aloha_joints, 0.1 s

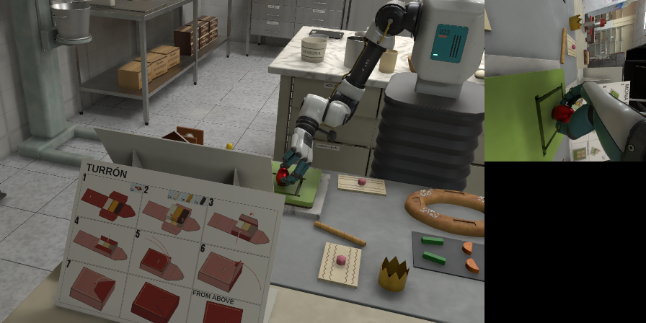R joints 1 20 111 11 -59 -41, 492 -358 60, 38 -51 -77, 81 59 1, 32, tips 14 23 124, 23 70 125, 6 70 125, -10 43 56, -22 42 51. Torso joints 430. Base. Camera 1674 -39 730, -83 -31 -46, -38 92 5
[0.013, 0.347, 1.936, 0.191, -1.027, -0.719, 0.34, 0.014, 0.023, 0.124, 0.023, 0.070, 0.125, 0.006, 0.070, 0.125, -0.010, 0.043, 0.056, -0.022, 0.042, 0.051, 0.430, 0.000, 0.000, 0.000]

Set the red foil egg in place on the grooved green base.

[0.012, 0.347, 1.933, 0.193, -1.027, -0.719, 0.36, 0.014, 0.020, 0.124, 0.024, 0.073, 0.125, 0.006, 0.072, 0.125, -0.010, 0.043, 0.056, -0.021, 0.042, 0.051, 0.429, 0.000, 0.000, 0.000]
